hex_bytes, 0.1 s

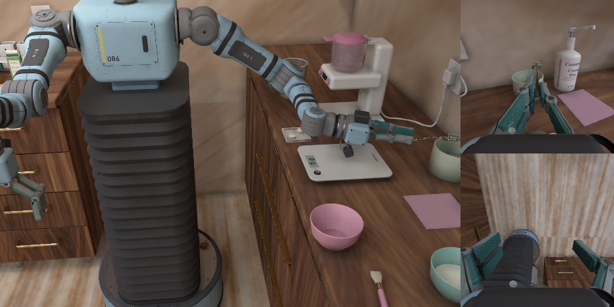R -455 557 653, 0 100 0, -100 0 -9, 120. L 440 532 918, 97 8 -22, -22 1 -98, 8. Camera 640, 0 53 85, 100 1 0

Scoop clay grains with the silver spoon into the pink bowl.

8008008008008008000007FE8B674E80480E814FFF
